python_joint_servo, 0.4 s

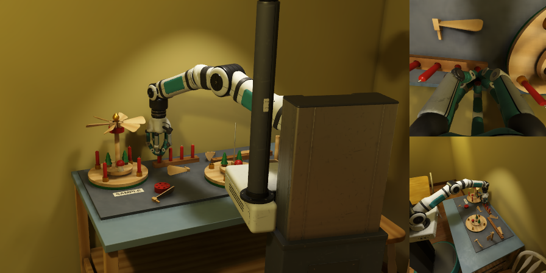R joints -29 65 46 0 68 -26, 698 354 79, 0 0 -100, 58 81 0, 9, tips 0 -13 146, 13 -4 147, 7 10 147, -7 10 146, -11 -4 147. Torso joints 647. Base. Camera -1111 563 772, 92 -20 -33, -21 -98 2
arm.servo_j([-0.504, 1.140, 0.810, 0.005, 1.189, -0.448])
arm.gripper.move(0.009)
arm.move_thumb(0.000, -0.013, 0.146)
arm.move_index(0.013, -0.004, 0.147)
arm.move_middle(0.007, 0.010, 0.147)
arm.move_ring(-0.007, 0.010, 0.146)
arm.move_little(-0.011, -0.004, 0.147)
torso.move(0.647)
base.move(0.000, 0.000, 0.000)

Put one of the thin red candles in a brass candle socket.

arm.servo_j([-0.503, 1.106, 0.805, 0.005, 1.227, -0.448])
arm.gripper.move(0.000)
arm.move_thumb(0.000, -0.004, 0.141)
arm.move_index(-0.004, 0.001, 0.137)
arm.move_middle(-0.003, -0.004, 0.137)
arm.move_ring(0.001, -0.002, 0.137)
arm.move_little(0.006, 0.002, 0.136)
